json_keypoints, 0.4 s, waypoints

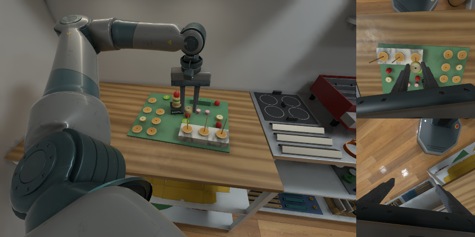R 463 -241 238, 0 0 -100, 0 100 0, 128. L 460 376 177, 0 0 -100, -72 69 0, 34. Base. Head 47 44. Camera 111 61 578, 49 53 -70, 73 -68 0
{"right": {"points": [463.2, -241.0, 358.3, 462.9, -315.1, 238.4, 462.9, -167.1, 238.3]}, "left": {"points": [460.5, 375.7, 296.9, 441.0, 394.8, 176.9, 480.0, 357.5, 176.8]}, "base": [0.0, 0.0, 0.000], "head": [0.820, 0.768]}

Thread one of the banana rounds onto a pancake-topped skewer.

{"right": {"points": [463.1, -241.1, 358.3, 462.9, -315.1, 238.3, 463.0, -167.1, 238.3]}, "left": {"points": [460.4, 376.3, 255.2, 442.0, 394.4, 135.3, 478.9, 359.1, 135.2]}, "head": [0.819, 0.768]}
